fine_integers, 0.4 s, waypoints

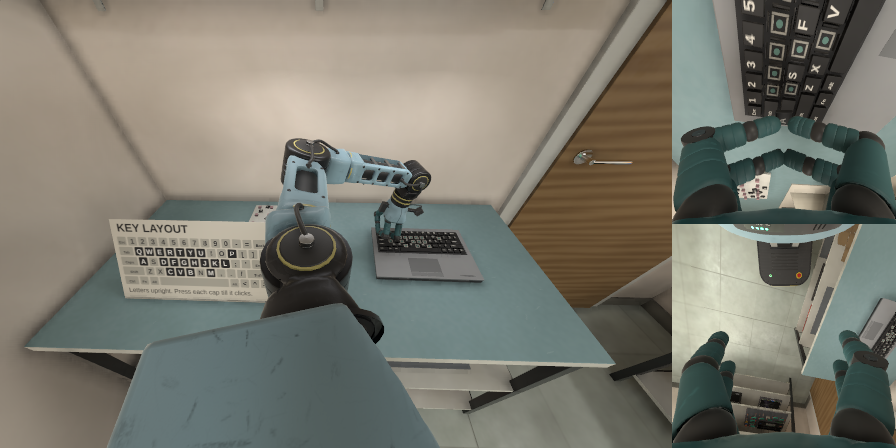R 286 -7 1236, 0 0 -100, 0 100 0, 112, tips 19 -66 131, 19 66 131, -19 66 131, -19 -66 131. L 330 561 851, -27 3 -96, -12 -99 0, 5, tips 19 11 109, 19 -11 110, -19 -6 108, -19 6 108. Base. Head 77 42. Camera 71 83 1376, 16 72 -68, 98 -22 0
28554,-651,123561,9,-31393,29,11170,1858,-6585,13116,1857,6569,13122,-1857,6568,13122,-1857,-6569,13122,33042,56088,85093,-30909,1807,4315,521,1856,1074,10930,1857,-1067,10958,-1857,-636,10781,-1857,617,10782,0,0,0,13500,7403

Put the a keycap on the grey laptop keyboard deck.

28464,-627,123578,14,-31394,12,11170,1858,-6583,13116,1857,6567,13123,-1857,6567,13123,-1857,-6567,13123,34306,55550,83528,-30559,3961,4174,0,1854,780,10693,1857,-469,10559,-1857,-536,10681,-1857,517,10682,0,10,-2,13484,7402
